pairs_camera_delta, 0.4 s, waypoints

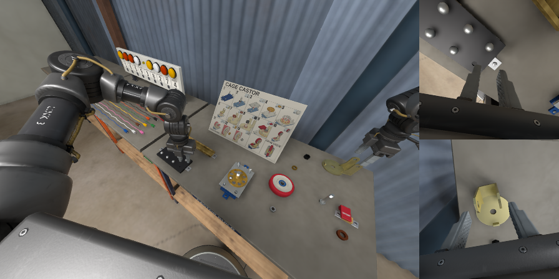R 656 77 603, 0 70 72, -38 67 -64, 60. L -116 91 644, 0 70 72, 98 14 -13, 26. Base. Camera 595, 0 -70 -72

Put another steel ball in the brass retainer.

R: position x=+1 y=+1 z=+0 | L: position x=-63 y=-5 z=+26 rotation rx=+0.0 ry=-5.3 rz=-5.8 | base forward=+0 left=+0 turn_left=+0.0
